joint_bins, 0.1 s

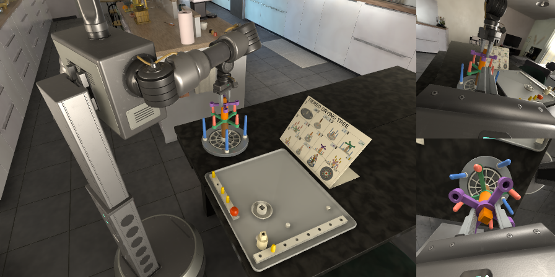R joints 95 3 -117 81 -64 9 76, 547 -59 1059, 0 0 -100, -100 -5 0, 39. L joints -28 24 -17 129 -15 -2 13, 356 113 1089, 74 -67 0, -67 -74 0, 0. Torso joints 936. Base. Camera -272 -827 1753, 52 57 -64, 71 -70 -5

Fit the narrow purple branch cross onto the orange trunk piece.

128 128 128 129 128 128 128 2 128 128 128 128 128 128 128 1 128 128 128 128
